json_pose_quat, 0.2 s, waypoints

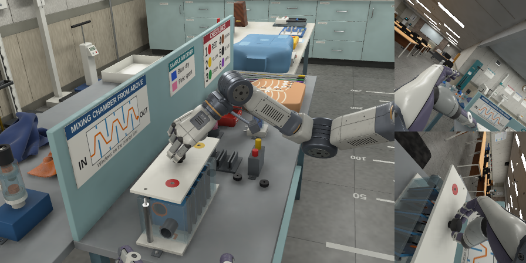R 654 -293 196, 52 -30 -80, 49 87 0, 23, tips 15 26 124, 24 65 125, 7 62 124, -10 38 59, -21 40 56. L 564 233 367, 35 -94 -4, -90 -32 -31, 96, tips 15 12 123, 21 -106 124, 4 -106 125, -13 -107 122, -28 -104 102. Base. Camera 501 525 674, 11 -89 -45, -99 -10 -4
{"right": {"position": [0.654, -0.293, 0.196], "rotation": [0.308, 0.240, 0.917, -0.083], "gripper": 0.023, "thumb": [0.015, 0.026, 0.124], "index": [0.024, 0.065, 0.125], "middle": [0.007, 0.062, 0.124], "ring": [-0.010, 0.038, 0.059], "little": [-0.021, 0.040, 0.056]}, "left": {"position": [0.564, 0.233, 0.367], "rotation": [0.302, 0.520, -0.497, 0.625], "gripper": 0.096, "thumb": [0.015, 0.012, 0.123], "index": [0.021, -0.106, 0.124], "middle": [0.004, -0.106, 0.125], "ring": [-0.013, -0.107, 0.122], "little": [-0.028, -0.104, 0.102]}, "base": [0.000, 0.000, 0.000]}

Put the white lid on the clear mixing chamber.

{"right": {"position": [0.657, -0.295, 0.189], "rotation": [0.312, 0.240, 0.916, -0.083], "gripper": 0.008, "thumb": [0.017, 0.047, 0.117], "index": [0.022, 0.053, 0.122], "middle": [0.006, 0.054, 0.121], "little": [-0.020, 0.040, 0.056]}, "left": {"position": [0.563, 0.233, 0.368], "rotation": [0.302, 0.519, -0.497, 0.625]}}
